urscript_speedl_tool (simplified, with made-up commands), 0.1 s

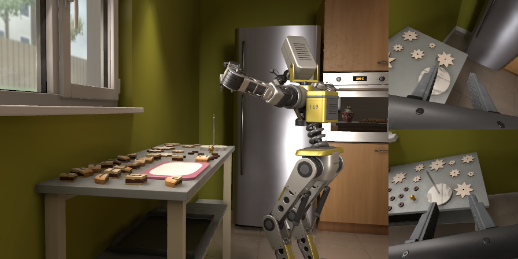R 433 -116 2467, -85 53 7, 8 0 100, 50. L 191 -115 2220, -9 53 85, 100 0 10, 50. Base. Camera 1072, 0 5 100, 100 -1 0

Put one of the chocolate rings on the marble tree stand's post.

right: speedl(in_tool([0.000, 0.000, 0.000, 0.00, 0.00, 0.00]), a=5)
right: rq_move(138)
left: speedl(in_tool([-0.005, -0.002, -0.013, 0.00, 0.00, 0.00]), a=5)
left: rq_move(139)
set_base([0.188, 0.002, 0.34])
